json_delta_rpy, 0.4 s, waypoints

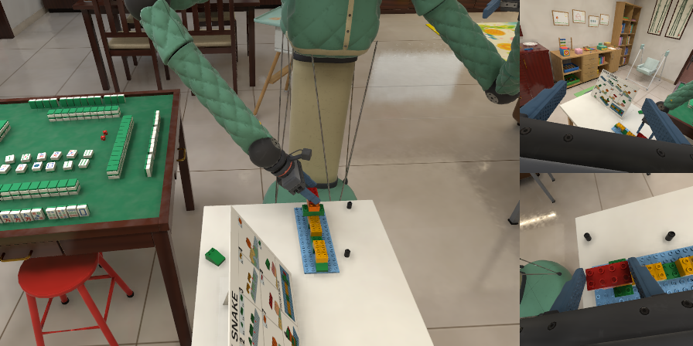R 707 -56 104, -9 69 -72, 99 13 0, 63. L 657 346 603, 78 -61 -15, -63 -77 -11, 110. Camera 1581 -134 852, -78 -7 -62, -9 100 0

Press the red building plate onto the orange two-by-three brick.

{"right": {"position": {"x": 0.6, "y": 1.6, "z": -7.5}, "rotation": {"roll": -0.3, "pitch": -0.3, "yaw": 0.0}, "grip": 0.48}, "left": {"position": {"x": 0.7, "y": -0.3, "z": -0.2}, "rotation": {"roll": 0.1, "pitch": 0.0, "yaw": 0.0}}}
